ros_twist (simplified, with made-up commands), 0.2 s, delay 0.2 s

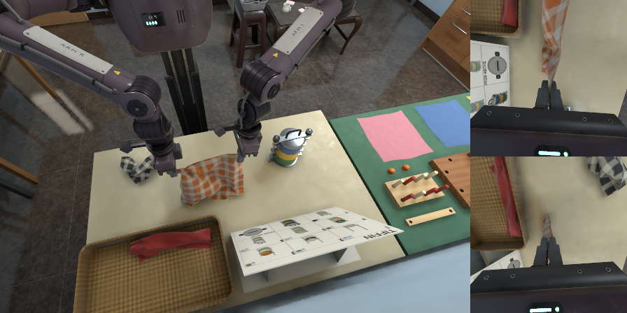R 491 -76 217, 11 0 -99, -99 0 -11, 3. L 489 142 217, 10 -17 -98, -99 0 -10, 2. Base. Camera 838 35 844, -49 13 -86, 24 97 1

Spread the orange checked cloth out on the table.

right_twist: {linear: {x: -0.094, y: 0.000, z: -0.081}, angular: {x: 0.01, y: -0.09, z: 0.04}}
right_gripper: {position: 0.000}
left_twist: {linear: {x: -0.093, y: 0.000, z: -0.080}, angular: {x: 0.02, y: -0.09, z: 0.01}}
left_gripper: {position: 0.000}
cmd_vel: {linear: {x: 0.000, y: 0.000}, angular: {z: 0.00}}
